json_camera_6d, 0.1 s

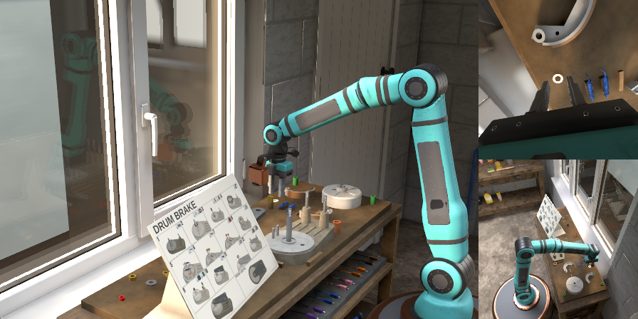R 135 118 2227, -1 95 31, 76 21 -62, 34. Base. Camera 1564, 1 -95 -31
{"arm": {"position": [0.135, 0.118, 2.227], "rotation": [0.656, -0.229, 0.720, 0.755, 0.207, -0.622], "gripper": 0.034}, "base": [0.000, 0.000, 0.000]}

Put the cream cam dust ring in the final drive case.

{"arm": {"position": [0.134, 0.133, 2.232], "rotation": [0.656, -0.229, 0.720, 0.755, 0.207, -0.622], "gripper": 0.034}, "base": [0.000, 0.000, 0.000]}
